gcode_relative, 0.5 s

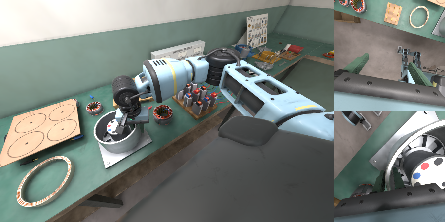R 475 -100 50, 0 0 -100, 52 85 1, 22. L 279 433 434, 0 0 -100, 0 -100 0, 110. Base. Head -36 48. Camera 194 -46 461, 54 -39 -74, -59 -81 0

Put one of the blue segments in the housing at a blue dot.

T1 G91 G1 X0.3 Y1.2 Z13.3
